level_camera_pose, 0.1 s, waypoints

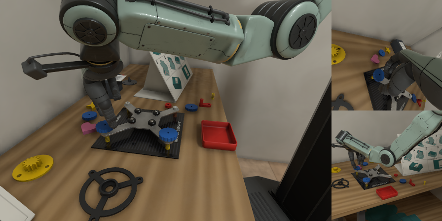R -142 228 388, 15 99 8, -48 0 88, 51, tips 19 21 149, 31 92 150, 8 91 150, -13 48 79. Camera 317, 1 48 88, 100 -2 0
R465557347515599508452500588051t500500500i500500500m500500500r500500500

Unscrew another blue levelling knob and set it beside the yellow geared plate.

R461558348500600500502500600051r500500499
